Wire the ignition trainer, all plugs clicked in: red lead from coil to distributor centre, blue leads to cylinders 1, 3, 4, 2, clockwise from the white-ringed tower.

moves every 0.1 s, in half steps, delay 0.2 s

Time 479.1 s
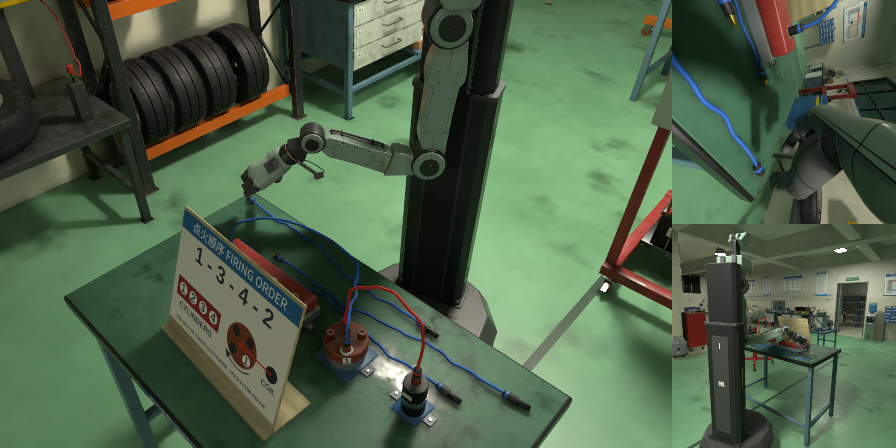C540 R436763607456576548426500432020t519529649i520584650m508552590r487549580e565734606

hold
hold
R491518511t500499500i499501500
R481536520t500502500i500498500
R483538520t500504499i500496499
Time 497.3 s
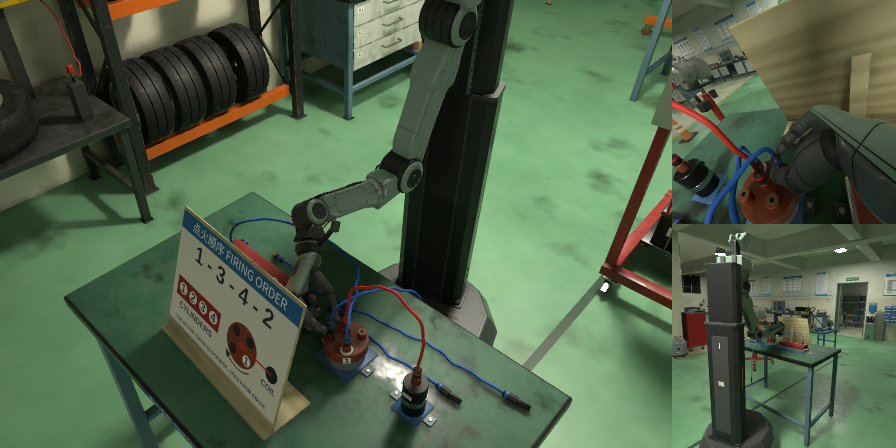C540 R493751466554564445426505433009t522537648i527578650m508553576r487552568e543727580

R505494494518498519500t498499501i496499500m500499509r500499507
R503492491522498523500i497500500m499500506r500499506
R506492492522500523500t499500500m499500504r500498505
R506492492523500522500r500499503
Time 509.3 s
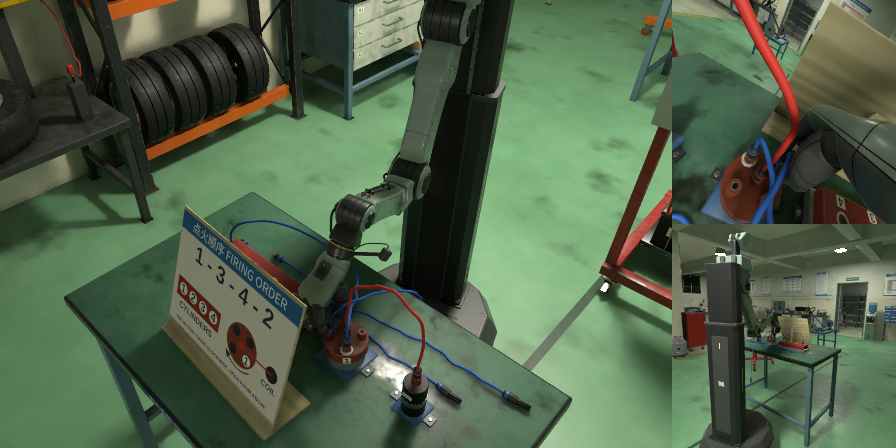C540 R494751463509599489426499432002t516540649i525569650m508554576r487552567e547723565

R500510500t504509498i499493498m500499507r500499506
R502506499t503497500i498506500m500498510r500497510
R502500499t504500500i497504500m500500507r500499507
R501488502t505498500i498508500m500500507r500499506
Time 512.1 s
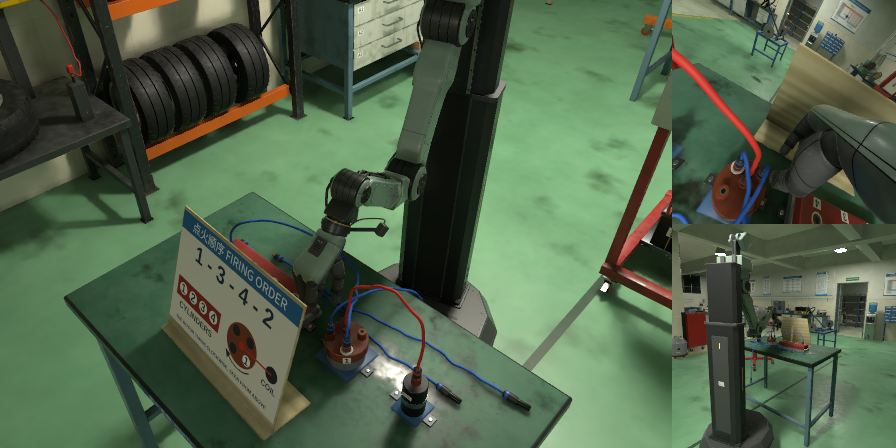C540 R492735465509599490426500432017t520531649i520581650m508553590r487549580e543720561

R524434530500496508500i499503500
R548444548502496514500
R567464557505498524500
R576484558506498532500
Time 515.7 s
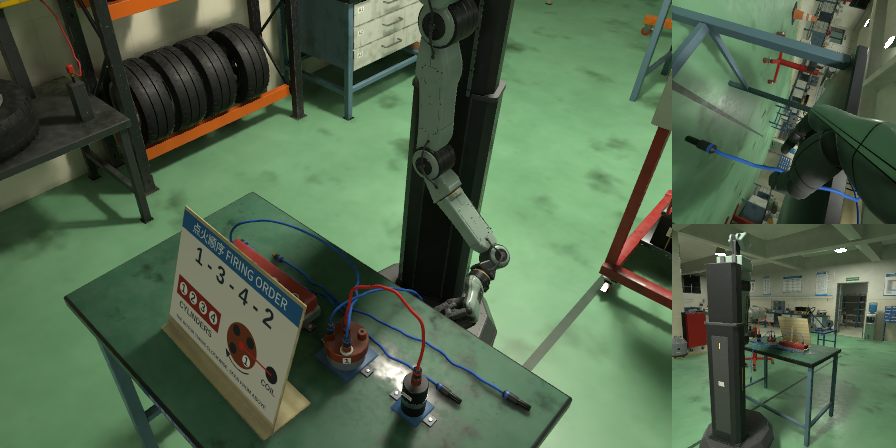C540 R570819522409538483518498402021t519528649i520584650m508553590r487549580e570734605

hold
hold
hold
R500506500e498508501
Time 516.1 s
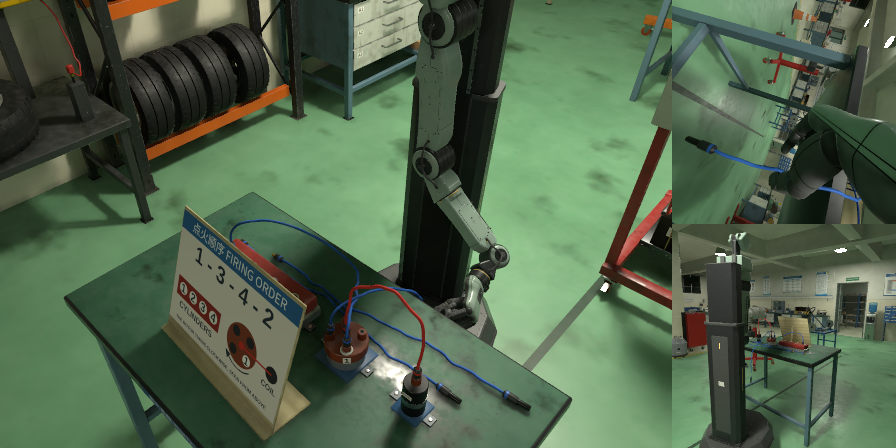C540 R570819522409538483518498402021t519528649i520584650m508553590r487549580e570734605

R500520500e498520501
R500534500e500534500
R500546500e503540497
R500552500e506542494
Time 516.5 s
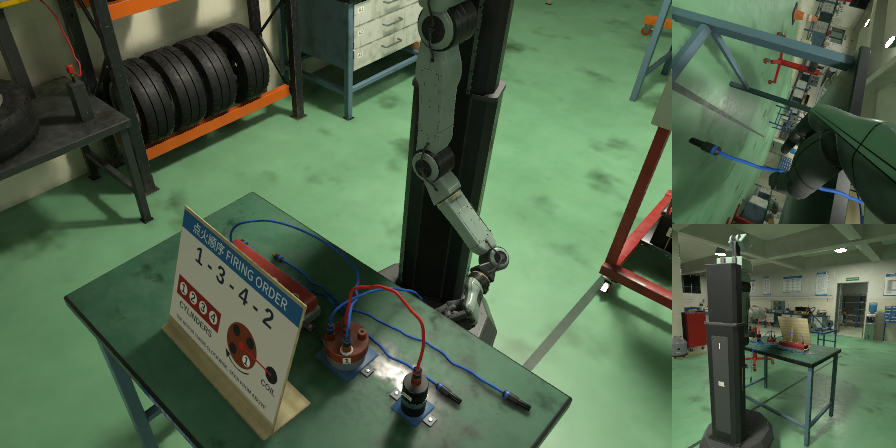C540 R570823522409538483518498402021t519528649i520584650m508553590r487549580e570738605

R500550500e505542494
R500542500e500542500
R500540500e498540501
R500540500e499540502
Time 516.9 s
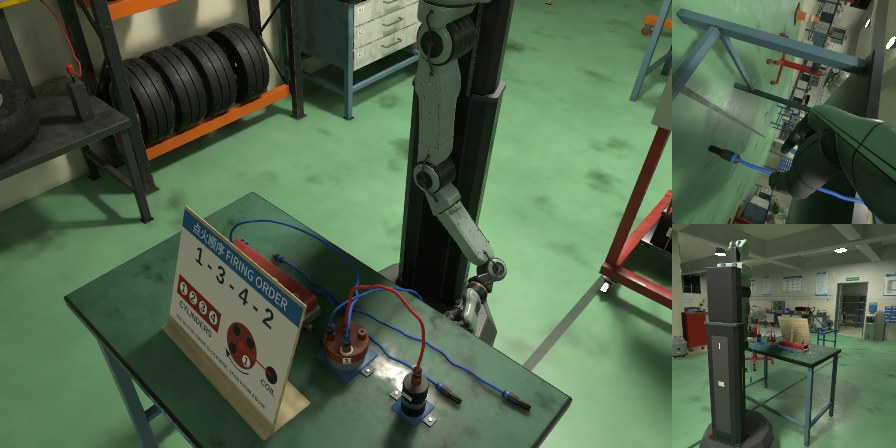C540 R570834522409538483518498402021t519528649i520584650m508553590r487549580e571748604

R500540500e499542502
R500540500e497542503
R499542502e499542502
R499538502e495542504
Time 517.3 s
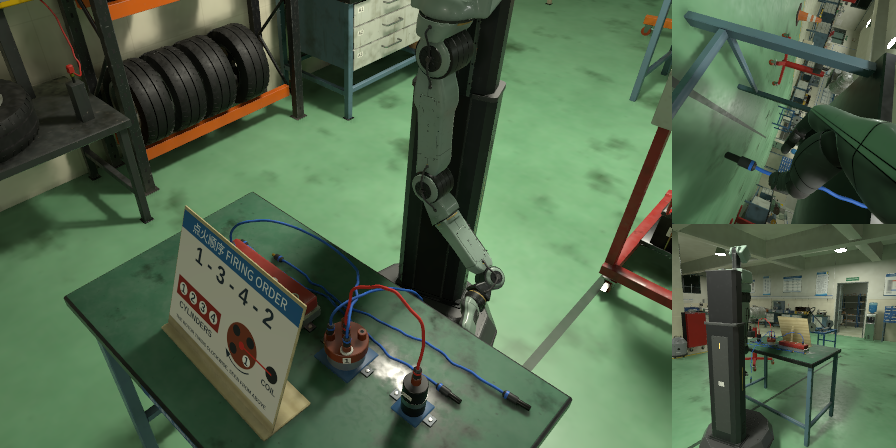C540 R570843522409538483518498402021t519528649i520584650m508553590r487549580e571757604

R500524500e490538509
R500510500
hold
hold
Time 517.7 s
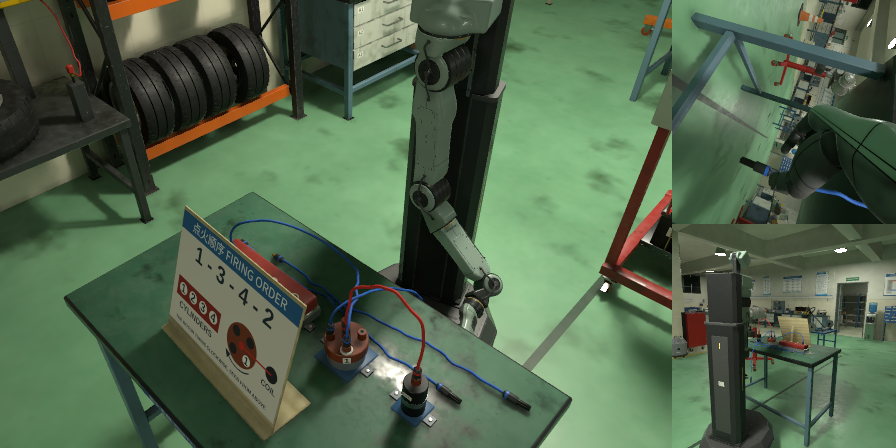C540 R570849522409538483518498402021t519528649i520584650m508553590r487549580e569764605

hold
hold
R487508498501500498500
R474518497503500495500
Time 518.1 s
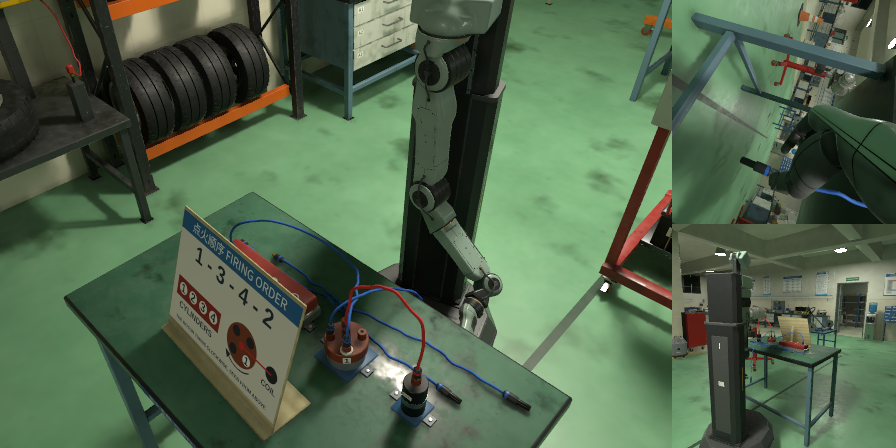C540 R570849522409538483518498402021t519528649i520584650m508553590r487549580e570764605

R472520498503498495500
R477516499t500502500i500499500
R479512498501500498500i500498500
R480510498t500503500i500499500
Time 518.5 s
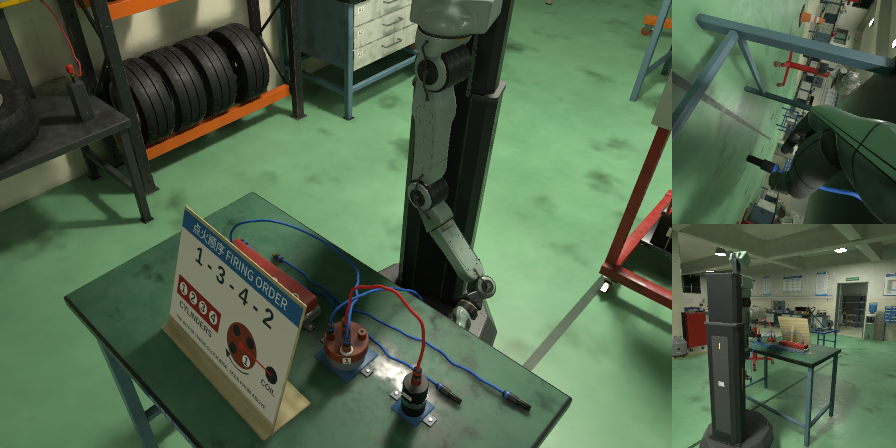C540 R564852522410541483518499402021t519528649i520584650m508553590r487549580e568764606

R482508497t500503499i500499500
R487506498t500507499i501495499m500500498r500500499
Rt500501500i500499500m499500500r500499500
R498502501t500503500i500497500m500500499r500500499
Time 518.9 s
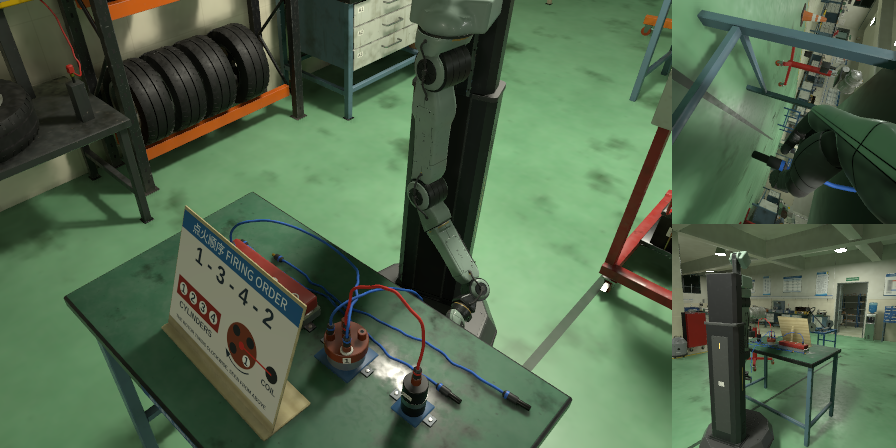C540 R560854521411542483518499402015t520533648i520582650m508553589r487549579e568764607

Rt500497500i500501500m500500501r500500501
hold
Ri500501500
hold
Rt500501500
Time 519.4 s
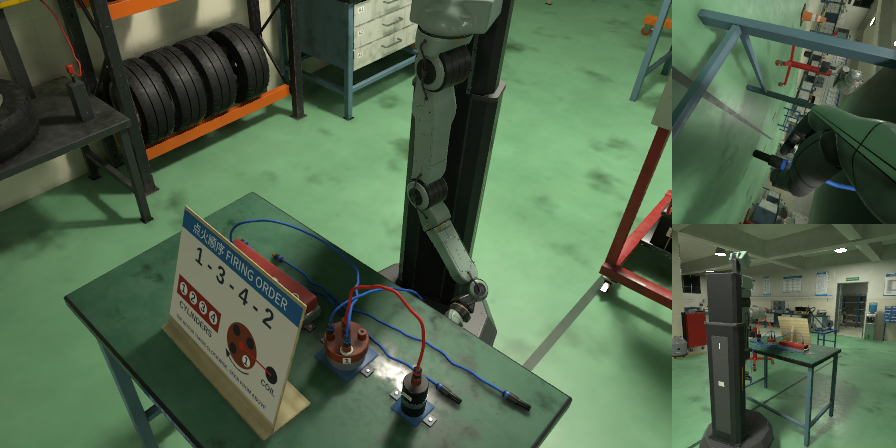C540 R560855521411542483518499402016t520531648i520581650m508553589r487549580e568764607

Rt500504500i500497500
Ri500496500
Rt500504500
Rt500503500i500496500
Rt500503500i500496500
Rt499503500i500496500
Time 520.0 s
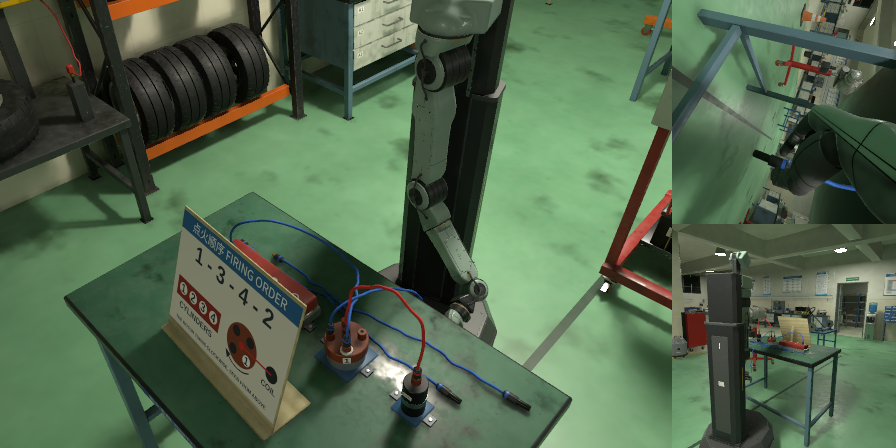C540 R560855521411542483518499402010t520536648i521578650m508553589r487549580e568764607

Rt500503500i501496500
Rt500503500i501496500
Rt500499500i500499500
Rt501510497i501490497m500500498r500500498
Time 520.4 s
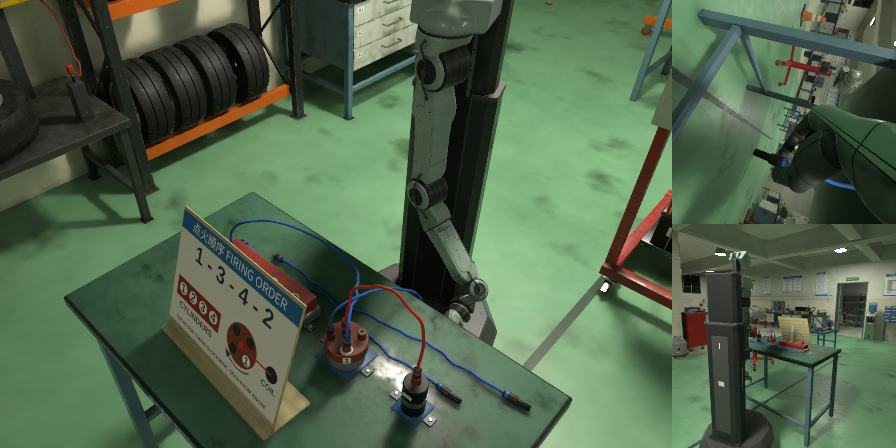C540 R560855521411542483518499402005t519539649i521574650m508553589r487549580e568764607

Rt502521492i503480492m500500496r500500496
Rt503529488i505473488
Rt503528489m500500496r500500496
Rm500500496r500500497
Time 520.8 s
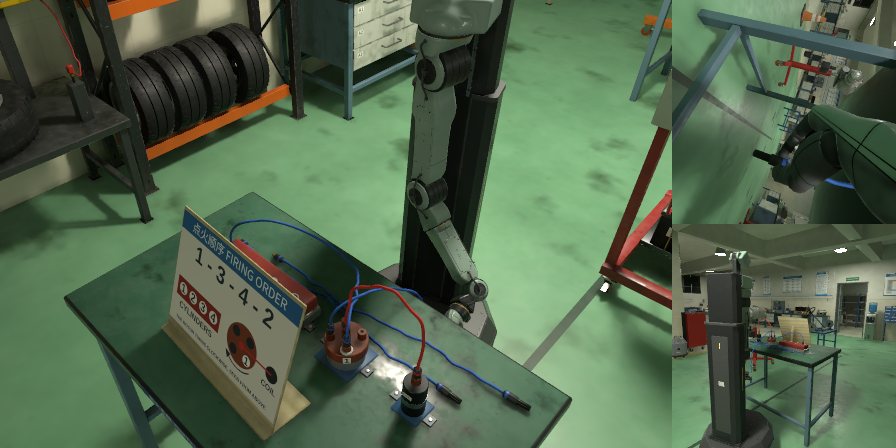C540 R560855521411542483518499402002t519541648i521571649m508553587r487549577e568764607

Rt504527490i505473489m500500496r500500497
Rm500500496r500501497
hold
Rm500500496r500501497
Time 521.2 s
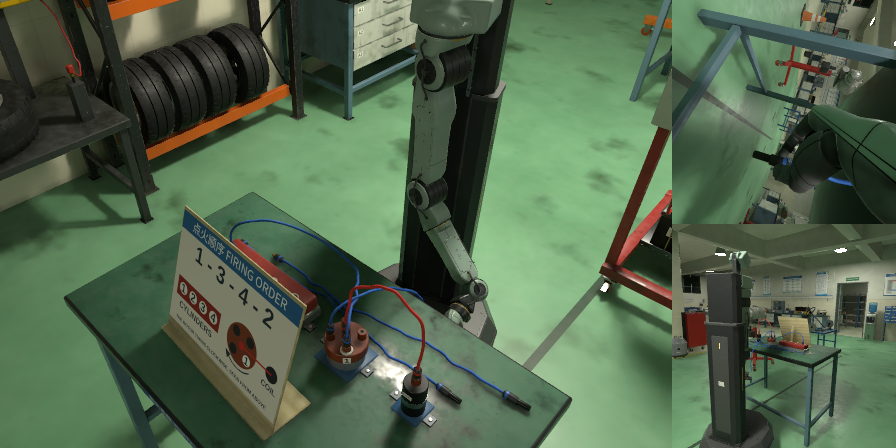C540 R560855521411542483518499402002t519541648i521571650m508553582r487549573e568764607

hold
Rm500501497r500501497
R499496498
R503472497
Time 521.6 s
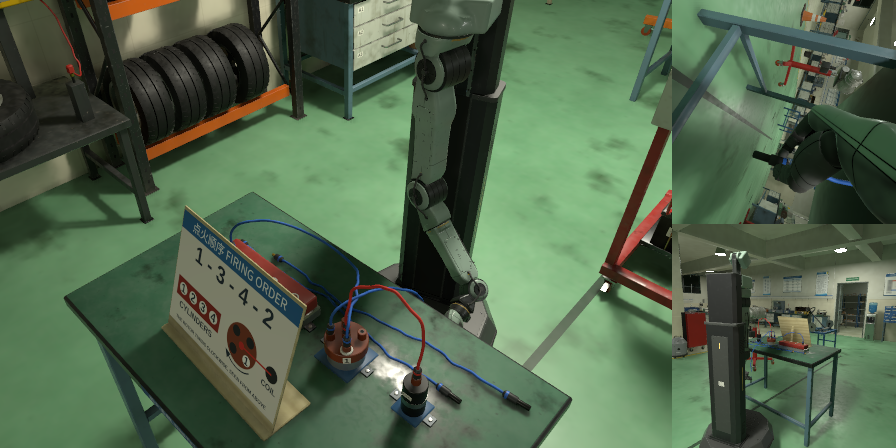C540 R560855521411542483518499402002t519541648i521571650m508553578r487550570e568764607

R508446498498498501500m500500499r500501499
R515426495493494498500
R523416493486490494500
R529408491480486489500
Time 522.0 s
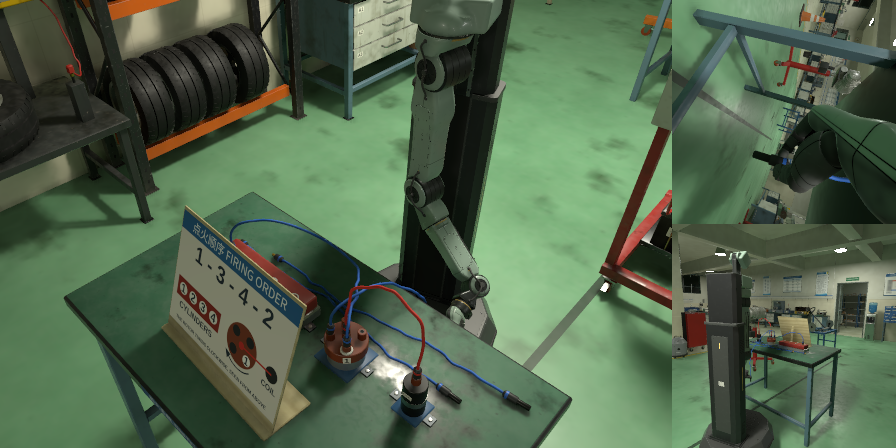C540 R562847520411542482519498402002t519541648i521571650m508554576r487551568e562764614

R533406490476484489500
R534402488478490490500
R533402486485498492500
R531400484488506493500
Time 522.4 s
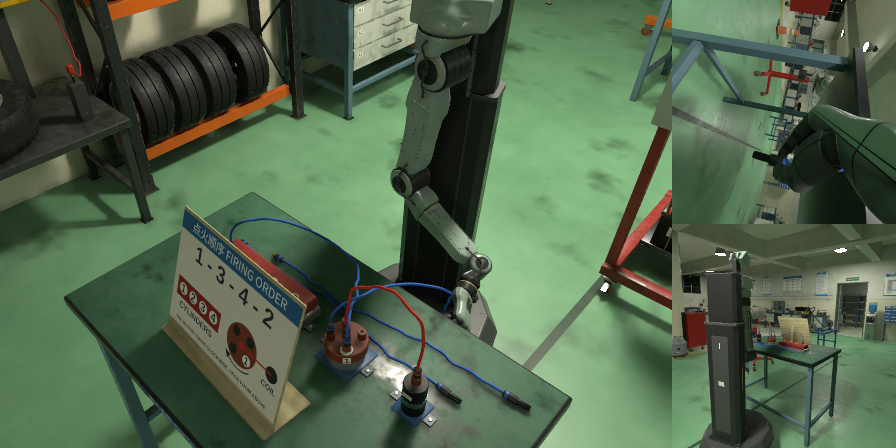C540 R569826518417546467528482406002t519541648i522571650m508554576r487552568e553762623

R530400482489512491500t506527489
R530398481491520490500
R530398482491524490500
R530396481490526488500
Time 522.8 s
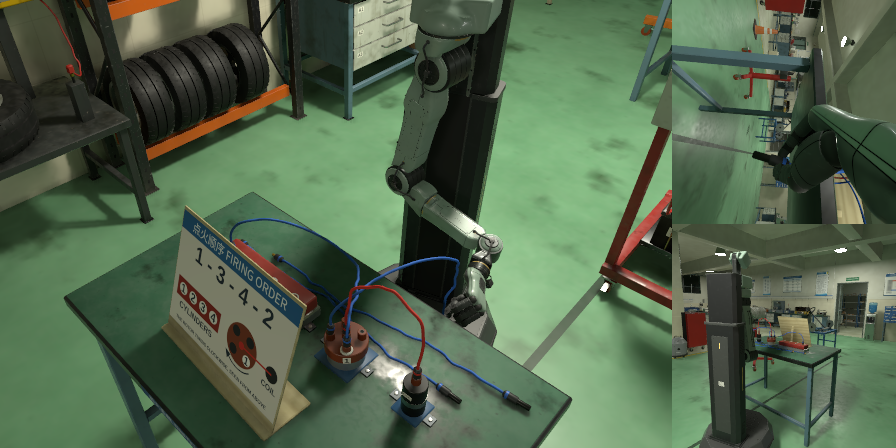C540 R576804514419549467521472406002t519541648i522571650m508554576r487552568e554762620

R526396482492528486500
R521396481492526486500
R516396478493524485500
R505396475495522485500
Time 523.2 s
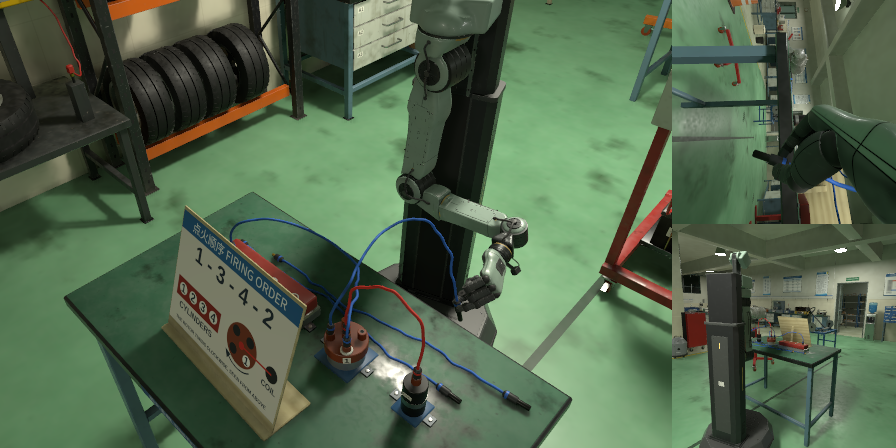C540 R582781511420556480499465406002t520541648i522571650m508554576r487552568e564764610

R493396471495518485500
R482398468497512484500
R469402466499506484500
R453408464502502480500
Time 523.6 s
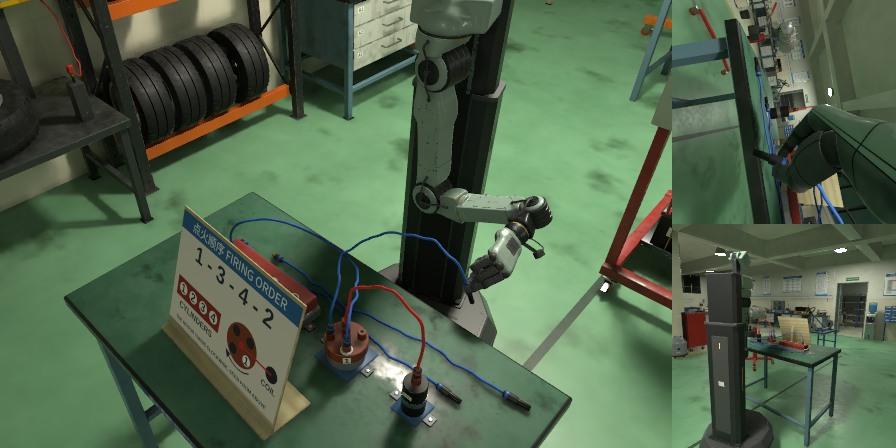C540 R582759506425566489481463409002t520541648i522571650m508554576r487552568e576764598

R443414463503500476500
R433424460503498476500
R429432459505496475500
R426440462505496475500
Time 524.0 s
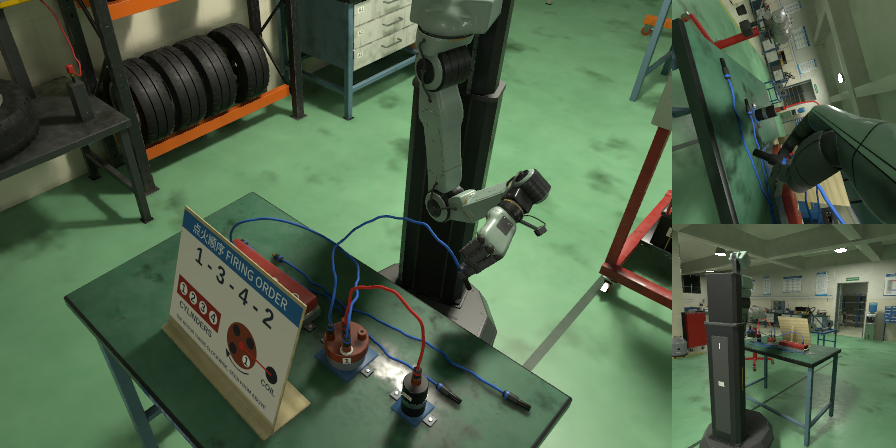C540 R572739497438578491474469409002t520541648i522571650m508554576r487552568e581761583

R422448463502496479500
R417452467497494484500
R412452470492492488500
R407456476489492491500
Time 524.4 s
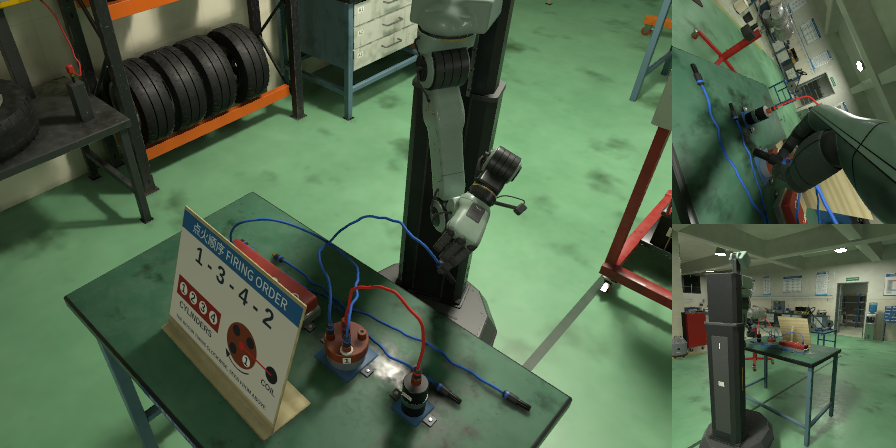C540 R556728489453588492472477407002t521541648i522571650m508554576r487552568e576755564

R404458479490496495500
R401462484493500498500
R401466490496502501500
R401470497499502504500
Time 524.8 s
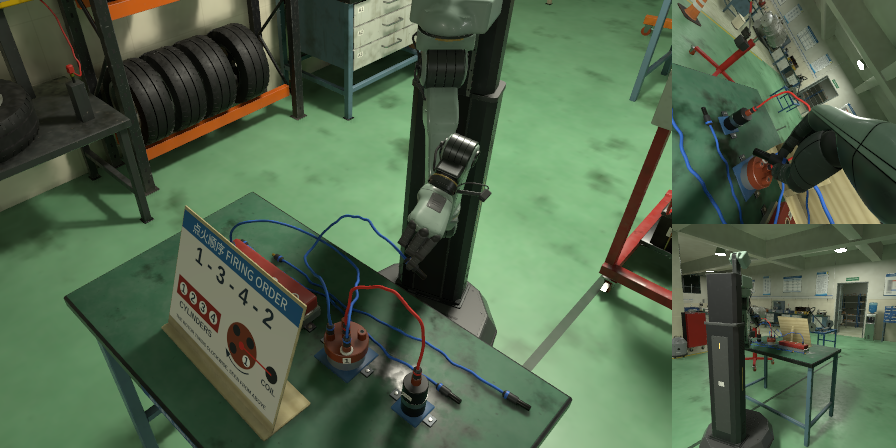C540 R535718483459590485474473407002t521541648i522571650m508554576r487552568e563750555

R400472501501504504500
R397476506504506505500
R397480513506508505500
R401484518506508505500t503527490i505473488
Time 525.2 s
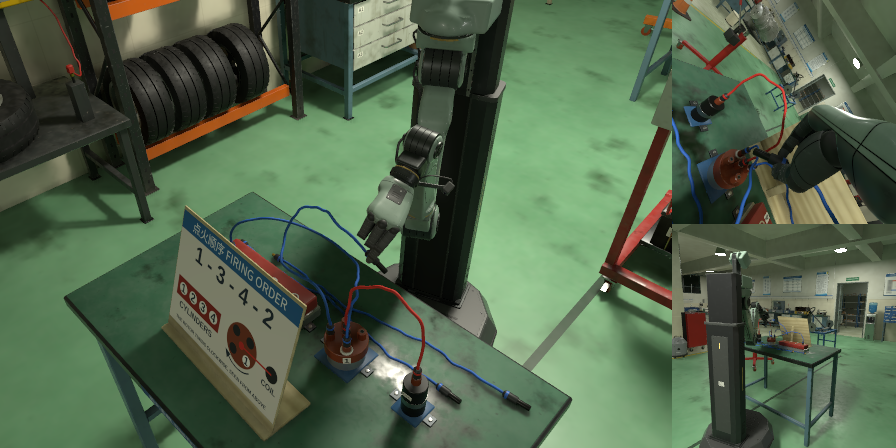C540 R512711482457589486473473408002t521541648i522571650m508554576r487552568e549745550

R400486522508506506500
R399490526507506508500
R401496530504506513500
R404502534501504516500
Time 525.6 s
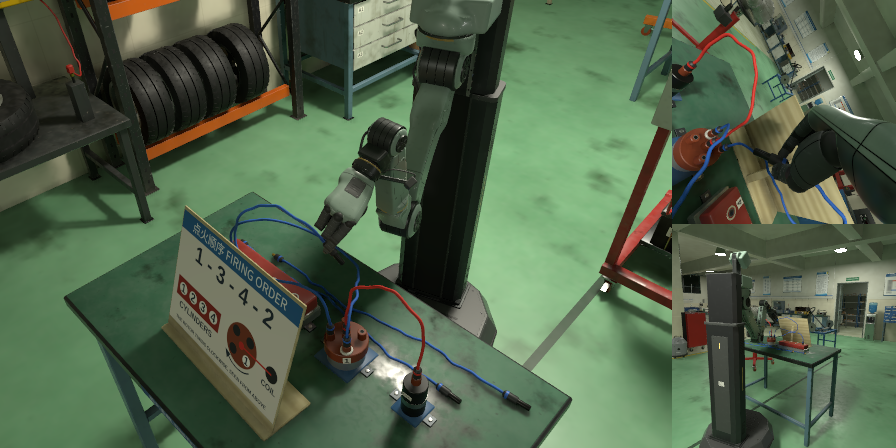C540 R489708487454588494469477408002t521541648i521571650m508554576r487552568e536741550

R406510535500504519500
R412522539501504523500
R421540543504502526500
R446556542507498529500
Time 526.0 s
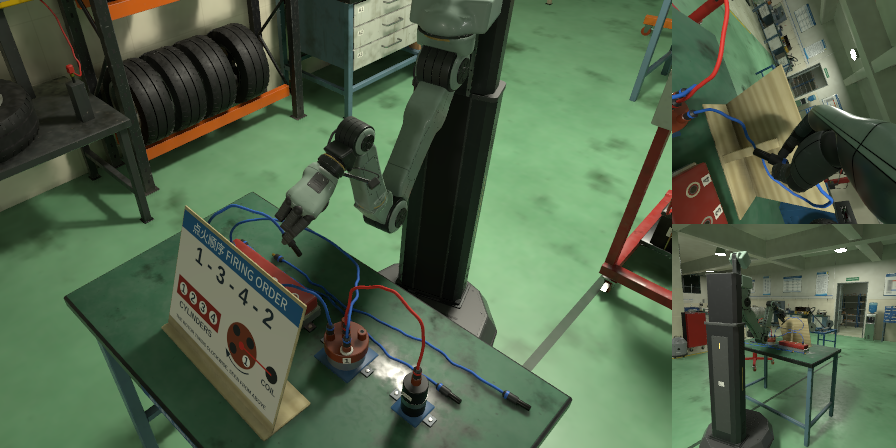C540 R467709494443582497468475409002t521541648i521571650m508554576r487552568e530744559

R478568536512496532500
R501572529517496535500
R511572522519496534500
R513570517520498532500
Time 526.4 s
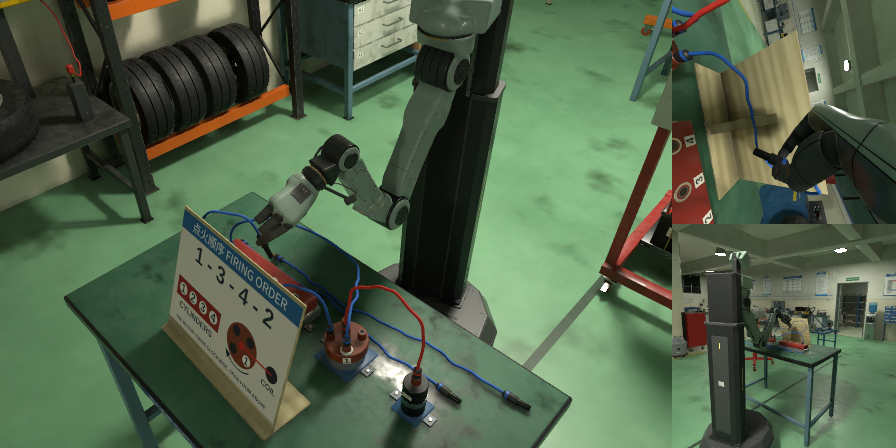C540 R457721503427568501475475406002t521541648i521571650m508554576r487552568e541755574

R513566517519498530500
R510562514516498526500
R507558510513500523500
R506550506510500520500
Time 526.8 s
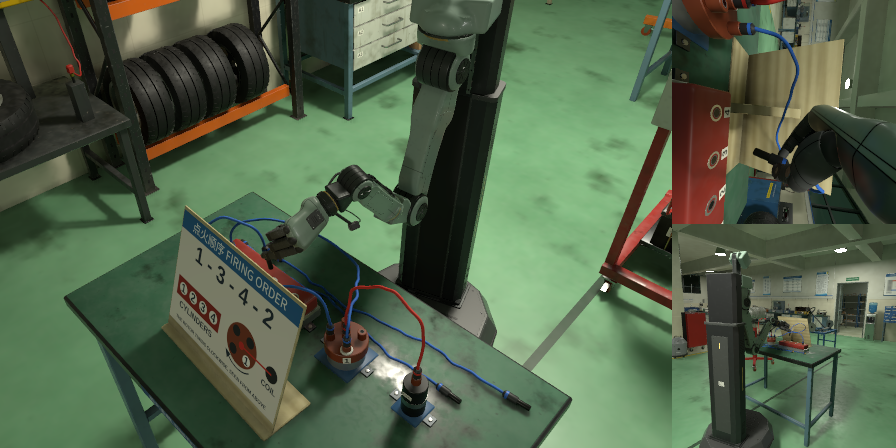C540 R459735507413549508482484403002t521541648i521571650m508554576r487552568e555762588

R505544503509500516500
R502530499507500510500t502527489
hold
R500502500
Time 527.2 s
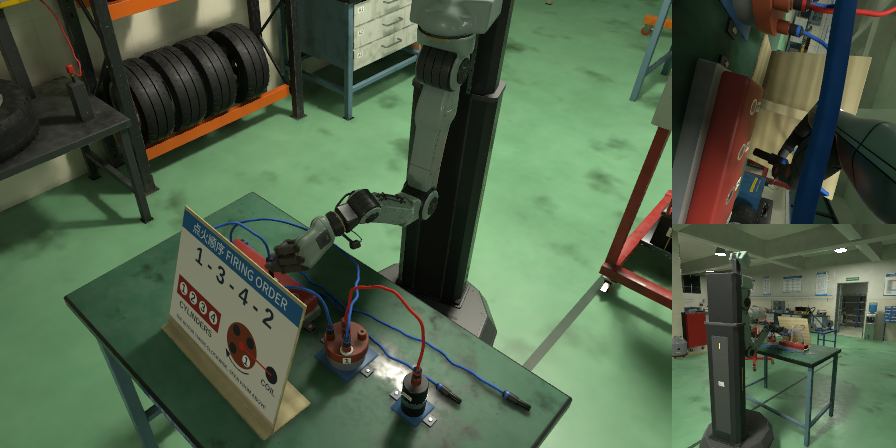C540 R459746509407536512484490402002t521541648i521571650m508554576r487552568e561763595

hold
hold
R500502500505500503500
R499506498512500507500
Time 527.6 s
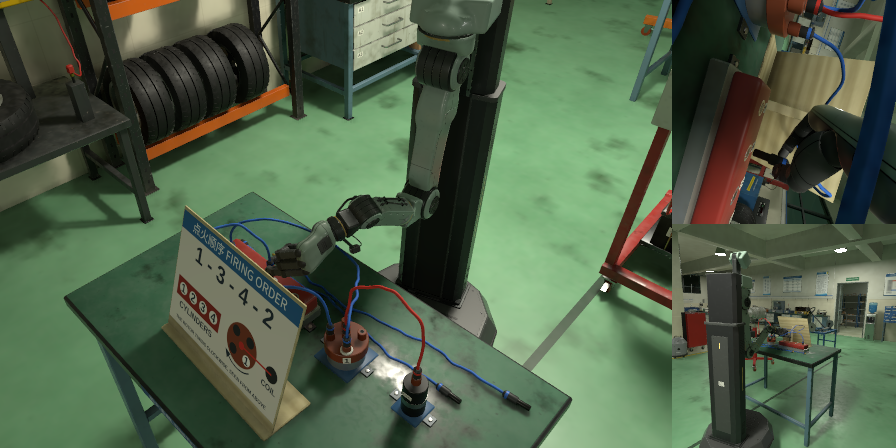C540 R459746509407535512484490402002t520541648i522571650m508554576r487552568e561763595

R499510498512500507500
R500510500507500504500
R501508502
R500506500
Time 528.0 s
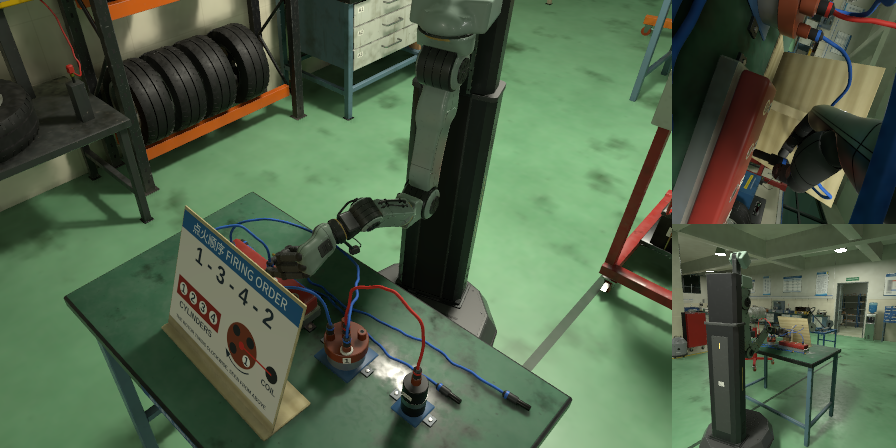C540 R459748508406530514484497401002t520541648i522571650m508554576r487552568e561763595

R500506500
R500508500
R500508500
R500510500
